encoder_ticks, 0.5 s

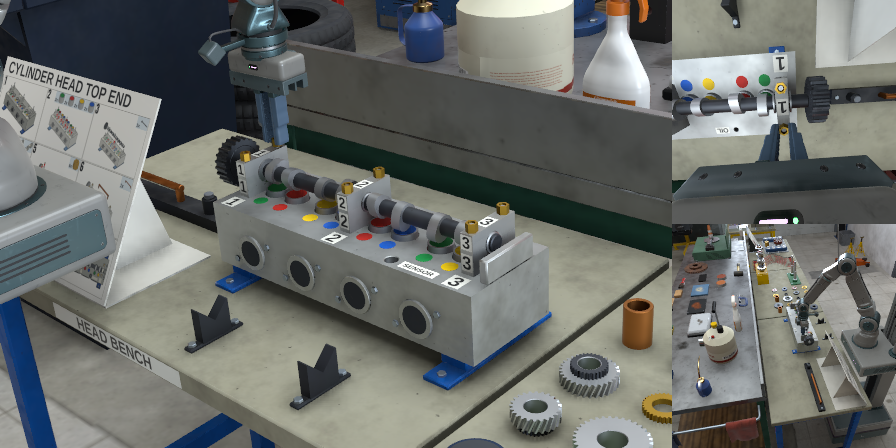R joints 33 23 11 124 -8 33 -17, 435 -160 190, 1 0 -100, -3 100 0, 12. Torso joints 601. Base. Camera -470 -1262 712, 61 67 -43, 71 -70 -9
2419,2314,2173,3460,1957,2419,1850,12,601,0,0,2048

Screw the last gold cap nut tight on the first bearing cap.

2268,2312,1998,3457,2082,2421,2473,8,601,0,0,2048
